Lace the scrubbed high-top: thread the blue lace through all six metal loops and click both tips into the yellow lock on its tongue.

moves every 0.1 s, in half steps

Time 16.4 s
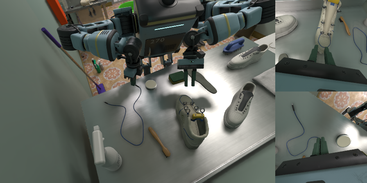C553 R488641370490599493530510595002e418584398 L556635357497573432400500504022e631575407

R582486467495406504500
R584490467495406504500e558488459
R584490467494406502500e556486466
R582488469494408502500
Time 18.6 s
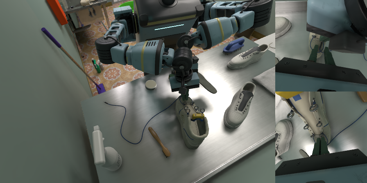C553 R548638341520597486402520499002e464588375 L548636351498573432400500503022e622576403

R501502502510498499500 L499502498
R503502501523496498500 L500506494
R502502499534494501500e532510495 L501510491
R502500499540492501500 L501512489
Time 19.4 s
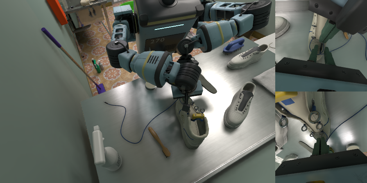C553 R548639341520595523402521500002e475593374 L548639348498573432400500503022e621578403

R500500500 L500500500
hold
L500500500500500500478
hold
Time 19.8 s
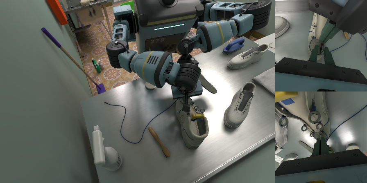C553 R548639341520595523402521500002e475593374 L548639348498573432400500503014e621578403

L500500500
hold
hold
hold
R500500500500500500520
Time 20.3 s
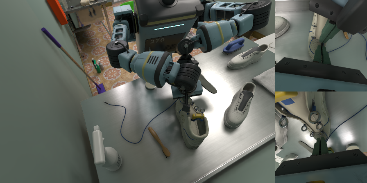C553 R548639341520595523402521500003e475593374 L548639348498573432400500503004e621578403

hold
hold
hold
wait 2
R499500496494502500500 L500502500
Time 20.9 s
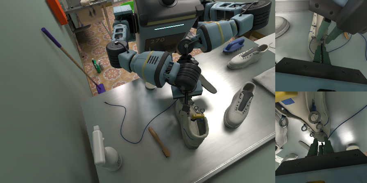C553 R548639341520595523402521500022e475593374 L548639348498573432400500503004e621578403

R497498492485504501500 L499504498502500499500
R497496486479504501500 L499508496504500501500
R497498484477504500500 L501512496506500500500
R497500484477504500500 L502512493506500500500
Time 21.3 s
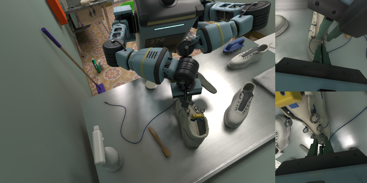C553 R548638339520598508402520500022e471591374 L548640347498575434400500503004e621579402

R499500484477506500500 L500512494504500501500
R499498484475506500500e479484505 L499512496504500501500
R498498488475504500500e482482504 L499510496504500499500
R497498492483504500500e485484505 L499506498504500499500
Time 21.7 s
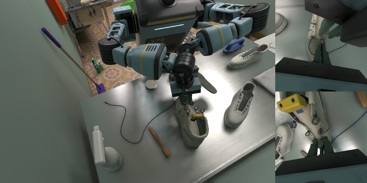C553 R547638335520597489402520500022e467588375 L548643346498577437400500502004e620581401

R499500496494502500500e496494501
R501500497497500499500 L499500498
hold
hold
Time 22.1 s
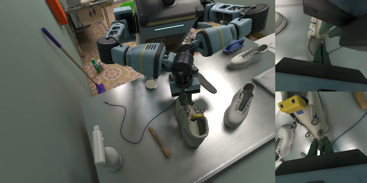C553 R547638335521597485402521500022e466588375 L548643346499578437400500502004e620581401

hold
hold
R500502500 L501502502
hold
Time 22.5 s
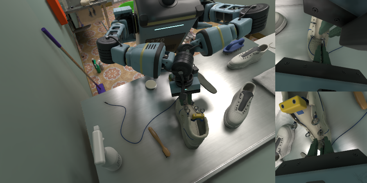C553 R547638335521597485402521500022e466588375 L548643346499578437400500502004e620581401

hold
R498500501
hold
R500500500500500500494
R500502500 L501500497
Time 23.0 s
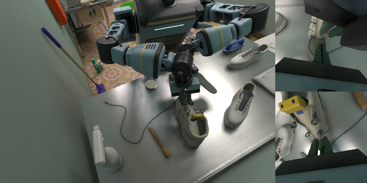C553 R547638335521597485402521500016e466588375 L548643346499578437400500502004e620581401

R501506497 L501500496
R501508497 L499500492498500501500
R501508497 L499500490
R502508499 L501500489496500499500
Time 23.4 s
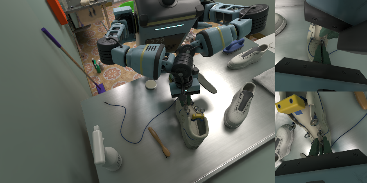C553 R547640334521597486402521500016e466589375 L548643344498577437400500502004e620582401

R502508499498500501500 L500498487494500500500
R502508499496500501500 L500500487490500501500
R502508499496500499500 L499500490487500500500e500498500
R502508499494500500500 L499500492487500500500e498496501
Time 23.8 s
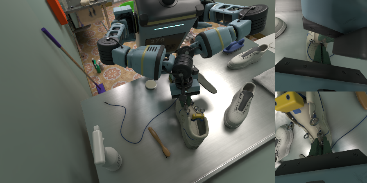C553 R548642334520596483402521499016e466589375 L548643342498572431400500503004e620582401

R502506499494500500500 L500498494490500501500
L501502497
hold
hold
hold
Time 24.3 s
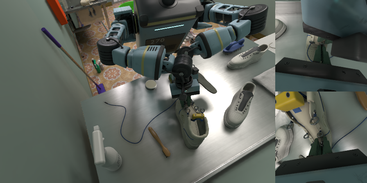C553 R548643334520596481402520499016e466589375 L548643341498570428400499503004e620582401

R500500500500500500484
hold
R500500500
L500500500
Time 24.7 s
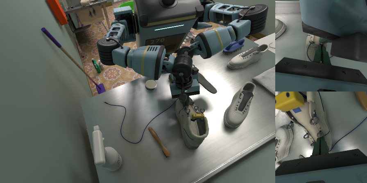C553 R548643334520596481402520499002e466589375 L548643341498570428400499503004e620582401

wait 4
R499498498
hold
hold
hold
L501500502499500498511
hold
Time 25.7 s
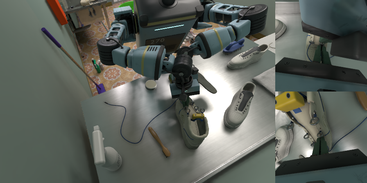C553 R548642334520596481402520499002e466589375 L548643341498570428400500503012e619582401

L500500500500500500500
L500500500
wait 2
R500500500494496500500 L501498502498500501500
R501500497482492502500 L499496509492500501500
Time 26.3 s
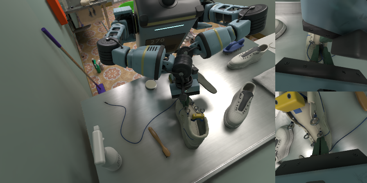C553 R548642334520596479402520497002e465589375 L548643341498569428400500503015e620582401

R502496495475486507500 L498496513487500500500
R505494496475480509500 L501500516485500499500
R506494498475476509500 L501502516485500499500
R504496499476476510500e499484504 L501502516485500501500
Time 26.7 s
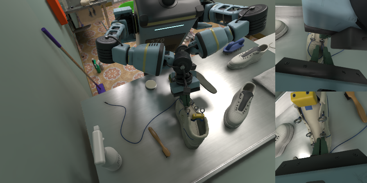C553 R549641333519591464403513480002e464587375 L548643345498561421400500503015e620582401

R504496501479474514500 L499502515485500501500
R507498502480472515500 L499502515485500501500
R506498500478474516500 L501502516485500501500
R509490495476476517500 L501500515485500501500
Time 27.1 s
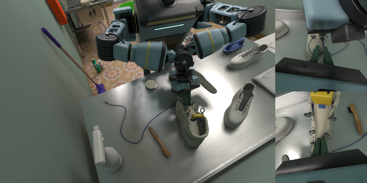C553 R550641333518586453408497460002e465584376 L548643348498552415400500503015e620584400

R510486492474486511500 L499502509485500501500
R509486489470500500500 L500502500485500501500
R506482487474508492500 L500500494487500500500
R505482490487508494500 L499498490492500501500
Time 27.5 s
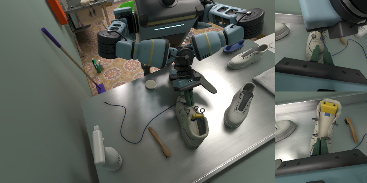C553 R552637331517576437410487459002e467582376 L548644349497543410400500503015e618586400

R505482490500506494500 L500494487500500500500
R502484489510508492500 L500488487510500499500
R497488491518512490500 L500482487518500498500
R492492494525516487500 L500480487523500498500
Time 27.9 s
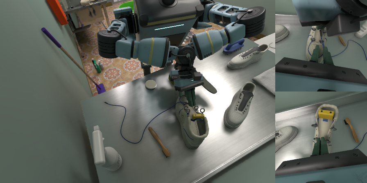C553 R552634329518578440407494465002e467582376 L548641346498548412400500503015e619583400

R489496498527518486500e492502501 L499480485523500500500e506486506
R489498499525518487500e494502500 L500480483522500501500e501476508
R492500501525516487500e496506499 L498486482521500499500e500478506
R492502501526514491500 L496490482518500498500e492486503
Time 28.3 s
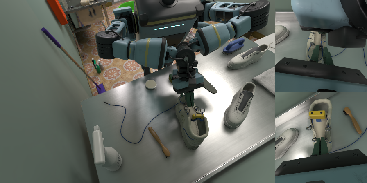C553 R550633329519587455403510478002e466583376 L548637343498562421400500503015e620579402

R491500499527512493500 L495488480516500499500
R491502499528512495500 L495490480515500501500
R491506499528510496500 L496496482515500499500
R490502497528510496500 L497494480513500500500
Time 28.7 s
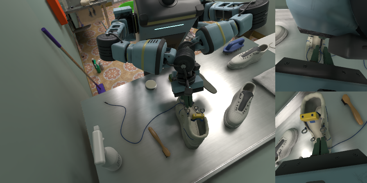C553 R548634328520594472402518490002e467585376 L547635338498571429400500503015e618577402

R490500497527510497500 L498494482511500501500
R492498496525510498500 L499496484508500499500
R496498499518508498500 L498496488506500500500
hold
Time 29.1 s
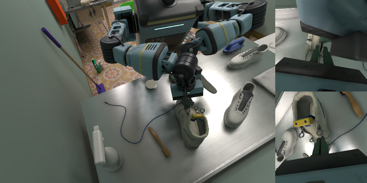C553 R546634328521597488402521500002e470587375 L546634335498576434400500503015e616578401

R500500500
hold
L502500499
hold
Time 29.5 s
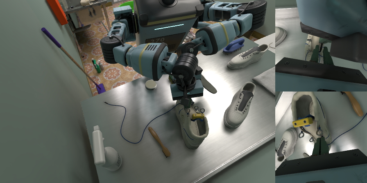C553 R546634328521597489402521500002e470587375 L546634335498576435400500503015e616578401

hold
L502500499
hold
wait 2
L499500498500500500485
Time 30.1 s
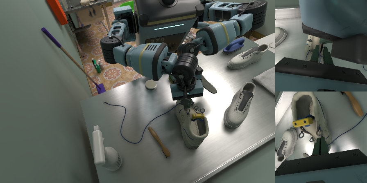C553 R546634328521597489402521500002e470587375 L546634334498576435400500503015e616578401

hold
L500500500
hold
hold
hold
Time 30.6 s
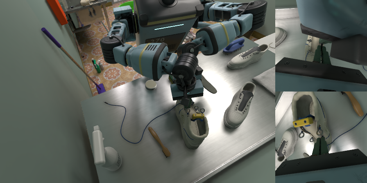C553 R546634328521597489402521500002e470587375 L546634334498576435400500503004e616578401

R498500501500500500520
hold
hold
hold
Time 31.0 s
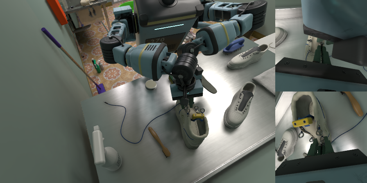C553 R546634328521597489402521500022e470588375 L546634334498576435400500503004e616578401

R502500499
hold
R499500498 L499500503502500499500
R499500496503500501500 L499502503506500500500
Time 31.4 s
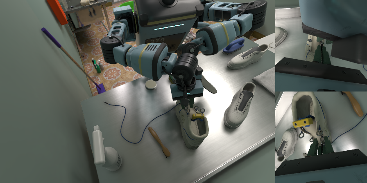C553 R546634327521597489402521500022e470588375 L546634335498576436400500503004e616578401

R499500496504500501500 L499504504508500499500
R499500496504500501500 L501508508508500499500
R497500497504500501500 L499508509508500499500
R499502496504500499500 L499508509511500501500
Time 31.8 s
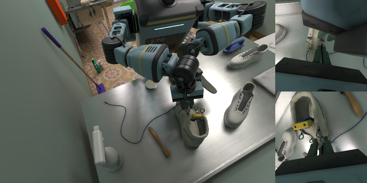C553 R546634327520598492402520501022e472588375 L546635336498581441400500503004e616578401

R498502494504500499500 L500508506511500501500
R499502496504500501500 L501510502511500501500
R499500496504500501500 L500510500510500499500
R499500496 L499508498508500499500
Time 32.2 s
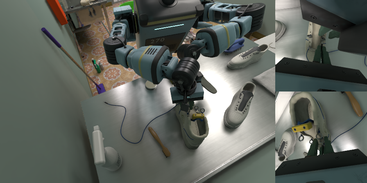C553 R545634326521598495402521502022e473589375 L546637337499585447400500503004e615580400

hold
L500502500502500499500
hold
hold
R499502498506500500494 L501502497503500501500
